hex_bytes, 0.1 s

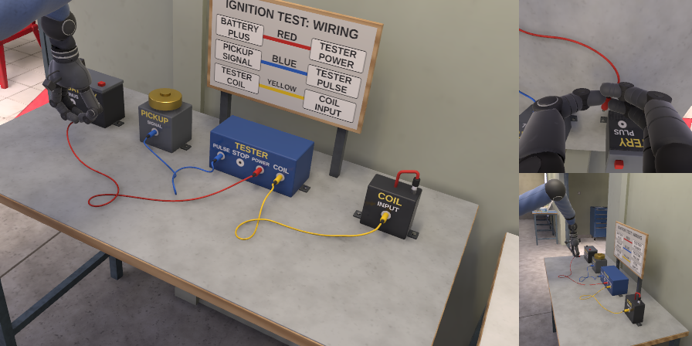R -410 696 1255, 5 99 10, -90 0 44, 0, tips 0 -11 158, 15 1 156, -15 15 164. Base. Camera 778, 4 55 84, 100 -8 0

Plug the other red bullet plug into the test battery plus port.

7A28A183480F7F9794FFF800800800800800800800800800800800800
